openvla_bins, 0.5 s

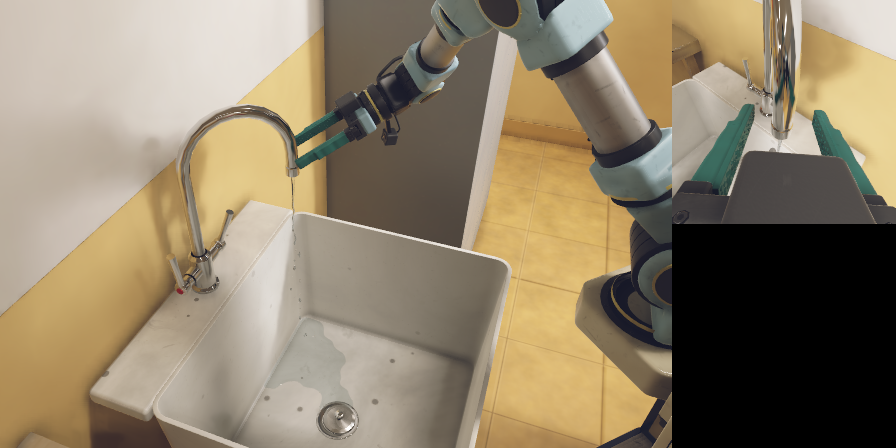R -65 -128 1021, -85 50 13, -24 -60 76, 58. Camera 1099, 0 -78 -63

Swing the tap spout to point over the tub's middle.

115 135 129 128 128 128 186
